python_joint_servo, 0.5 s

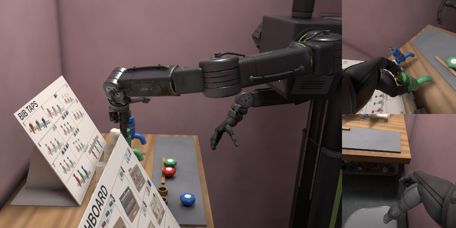R joints -54 2 10 136 24 -55 30, 207 -198 -25, -3 54 -84, 84 -44 -31, 81, tips 13 -10 103, 18 89 104, 3 90 105, -11 90 102, -24 88 86. L joints 83 20 -97 57 121 -58 -62, 602 42 142, 1 3 -100, -3 100 3, 29, tips 14 -19 104, 21 -62 106, 5 -60 106, -8 -35 48, -18 -35 43. Torso joints 758. Camera 573 1099 570, -11 -94 -33, -99 10 3
right.servo_j([-0.944, 0.040, 0.174, 2.374, 0.422, -0.958, 0.529])
right.gripper.move(0.081)
right.move_thumb(0.013, -0.010, 0.103)
right.move_index(0.018, 0.089, 0.104)
right.move_middle(0.003, 0.090, 0.105)
right.move_ring(-0.011, 0.090, 0.102)
right.move_little(-0.024, 0.088, 0.086)
left.servo_j([1.451, 0.347, -1.688, 1.002, 2.106, -1.020, -1.090])
left.gripper.move(0.029)
left.move_thumb(0.014, -0.019, 0.104)
left.move_index(0.021, -0.062, 0.106)
left.move_middle(0.005, -0.060, 0.106)
left.move_ring(-0.008, -0.035, 0.048)
left.move_little(-0.018, -0.035, 0.043)
torso.move(0.758)

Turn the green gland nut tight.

right.servo_j([-0.942, 0.039, 0.172, 2.372, 0.419, -0.958, 0.529])
left.servo_j([1.760, 0.395, -2.177, 1.516, 1.276, -0.527, 0.830])
left.gripper.move(0.034)
left.move_thumb(0.013, -0.017, 0.104)
left.move_index(0.020, -0.063, 0.105)
left.move_middle(0.006, -0.063, 0.106)
left.move_ring(-0.008, -0.034, 0.052)
left.move_little(-0.018, -0.033, 0.047)
